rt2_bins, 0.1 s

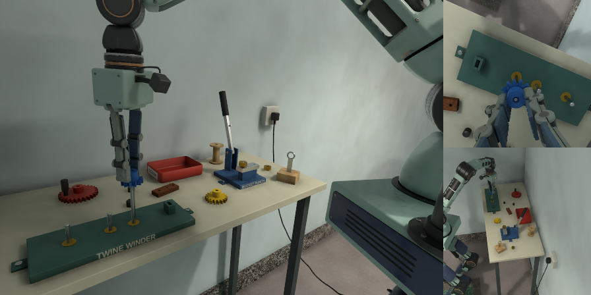R 230 515 135, 2 1 -100, -89 46 -1, 21. Camera -257 454 316, 93 -23 -27, -23 -97 5

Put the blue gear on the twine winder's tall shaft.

0 128 128 120 128 128 128 233
